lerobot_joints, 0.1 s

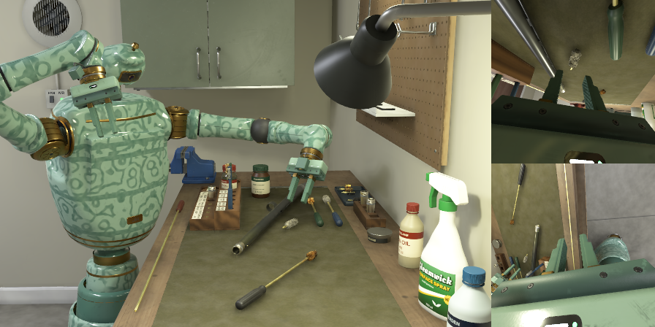R joints 142 55 -89 116 -115 125 -121, 427 -246 1222, 37 0 -93, -61 -76 -24, 24. L joints 90 46 -76 66 -92 91 -93, 616 258 980, 10 -60 -79, 99 16 1, 35. Torso joints 286. Base. Camera 1545 -929 1397, -68 71 -20, 72 69 -1
{"right_j1.pos": 141.9, "right_j2.pos": 55.4, "right_j3.pos": -89.5, "right_j4.pos": 115.8, "right_j5.pos": -115.4, "right_j6.pos": 125.1, "right_j7.pos": -121.0, "right_grip.pos": 22, "left_j1.pos": 89.8, "left_j2.pos": 46.4, "left_j3.pos": -76.0, "left_j4.pos": 66.0, "left_j5.pos": -92.2, "left_j6.pos": 90.9, "left_j7.pos": -92.7, "left_grip.pos": 32, "t1.pos": 286.2, "forward.pos": 0.0, "left.pos": 0.0, "turn_left.pos": 0.0}

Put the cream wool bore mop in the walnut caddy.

{"right_j1.pos": 141.9, "right_j2.pos": 55.4, "right_j3.pos": -89.5, "right_j4.pos": 115.8, "right_j5.pos": -115.4, "right_j6.pos": 125.1, "right_j7.pos": -121.0, "right_grip.pos": 22, "left_j1.pos": 89.1, "left_j2.pos": 45.8, "left_j3.pos": -75.9, "left_j4.pos": 66.2, "left_j5.pos": -92.2, "left_j6.pos": 89.9, "left_j7.pos": -92.0, "left_grip.pos": 32, "t1.pos": 286.2, "forward.pos": 0.0, "left.pos": 0.0, "turn_left.pos": 0.0}
